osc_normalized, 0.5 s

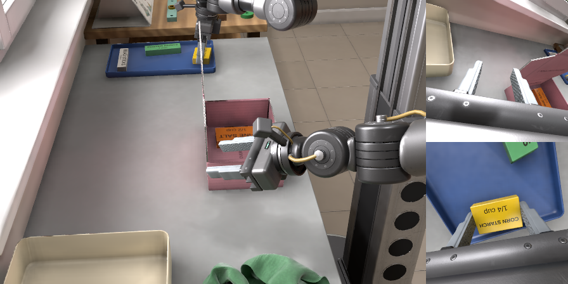R 315 -490 23, 15 -3 -99, -20 -98 0, 73. L 345 267 193, 76 -53 -38, -47 -85 25, 50. Base. Camera 429 1035 775, -8 -81 -58, -99 11 -3

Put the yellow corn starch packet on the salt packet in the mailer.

[-0.112, 0.269, 0.332, -0.004, 0.001, 0.030, -0.28, 0.000, 0.000, 0.000, 0.000, 0.000, 0.000, 0.09, 0.000, 0.000, 0.000]
